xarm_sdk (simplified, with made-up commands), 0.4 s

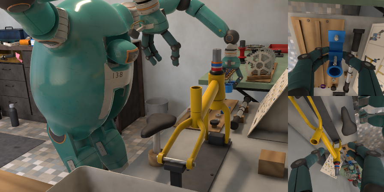R 384 -145 361, 12 33 -94, -94 34 0, 58, tips 0 -38 145, 12 37 147, -12 37 147. L 415 541 103, 0 -1 -100, 100 2 0, 25, tips 0 21 144, 12 -22 146, -12 -22 146. Base. Camera 743 -920 522, -47 83 -30, 88 47 -6
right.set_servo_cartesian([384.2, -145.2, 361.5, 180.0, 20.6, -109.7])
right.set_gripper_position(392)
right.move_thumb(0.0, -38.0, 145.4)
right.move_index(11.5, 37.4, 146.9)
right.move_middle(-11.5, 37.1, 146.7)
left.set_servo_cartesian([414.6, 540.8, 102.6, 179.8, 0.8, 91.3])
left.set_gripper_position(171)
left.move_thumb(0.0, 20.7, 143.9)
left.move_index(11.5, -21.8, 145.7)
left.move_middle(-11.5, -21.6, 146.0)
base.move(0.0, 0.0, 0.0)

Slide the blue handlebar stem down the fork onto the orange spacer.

right.set_servo_cartesian([384.2, -145.7, 361.3, 180.0, 20.6, -109.7])
right.set_gripper_position(388)
right.move_thumb(0.0, -37.4, 145.4)
right.move_index(11.5, 37.4, 147.0)
right.move_middle(-11.5, 37.5, 146.8)
left.set_servo_cartesian([425.6, 461.9, 178.8, 180.1, 0.8, 91.5])
left.set_gripper_position(70)
left.move_thumb(0.0, -11.0, 127.1)
left.move_index(11.5, 5.1, 134.7)
left.move_middle(-11.5, 6.3, 134.0)
base.move(0.0, 0.2, 0.0)
